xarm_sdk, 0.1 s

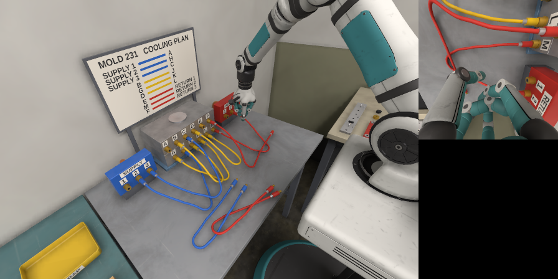R 602 -210 153, 3 2 -100, 60 -80 1, 28, tips 0 -22 147, -15 4 119, 13 18 146, -13 18 146, 21 7 91. Base. Camera 140 459 678, 57 -53 -63, -73 -68 -9
arm.set_servo_cartesian([602.0, -209.8, 152.8, 179.6, -2.0, 37.1])
arm.set_gripper_position(152)
arm.move_thumb(0.0, -22.4, 146.8)
arm.move_index(-14.5, 4.0, 119.0)
arm.move_middle(12.8, 17.6, 146.4)
arm.move_ring(-13.3, 18.0, 146.2)
arm.move_little(20.6, 7.3, 91.0)
base.move(0.0, 0.0, 0.0)

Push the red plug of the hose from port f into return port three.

arm.set_servo_cartesian([573.7, -242.7, 151.4, 179.6, 1.3, 55.2])
arm.move_thumb(0.0, -23.1, 147.0)
arm.move_index(-16.2, 5.4, 116.3)
arm.move_middle(12.9, 17.8, 146.9)
arm.move_ring(-13.3, 18.2, 146.1)
arm.move_little(20.2, 6.1, 93.7)
base.move(-0.1, 0.0, 0.0)
